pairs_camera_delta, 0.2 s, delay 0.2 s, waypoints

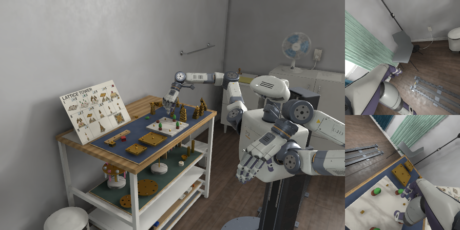R -15 -22 1780, -16 89 43, -42 34 -84, 23, tips 15 20 124, 15 72 125, 6 43 74, -10 40 66, -22 39 59. L 258 177 876, -1 92 40, 93 -13 33, 96, tips 15 12 123, 21 -106 124, 4 -106 125, -13 -107 122, -28 -104 102. Base. Camera 806, 1 -92 -40

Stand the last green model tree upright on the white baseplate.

R: position x=-25 y=+2 z=+18 rotation rx=+2.9 ry=+14.3 rz=+11.2 grip=-3 thumb thumb_x=+0 thumb_y=+2 thumb_z=+0 index index_x=-1 index_y=+0 index_z=+0 middle middle_x=+0 middle_y=+0 middle_z=+1 ring ring_x=+0 ring_y=+1 ring_z=+0 little little_x=+1 little_y=+0 little_z=+0 | L: position x=+0 y=+0 z=+0 | base forward=+0 left=+0 turn_left=+0.0
